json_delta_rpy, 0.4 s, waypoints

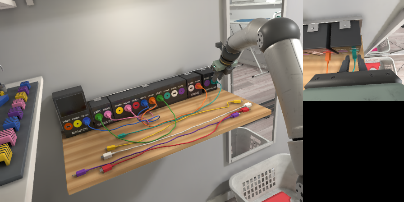R 607 -456 77, 54 -18 -82, -32 -95 0, 24. Base. Camera -17 473 482, 72 -57 -40, -66 -73 -15

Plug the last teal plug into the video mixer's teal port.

{"arm": {"position": {"x": -19.6, "y": 65.7, "z": 12.6}, "rotation": {"roll": 0.1, "pitch": 0.4, "yaw": 9.5}}, "base": {"forward": -0.2, "left": -0.5, "turn_left": 0.0}}
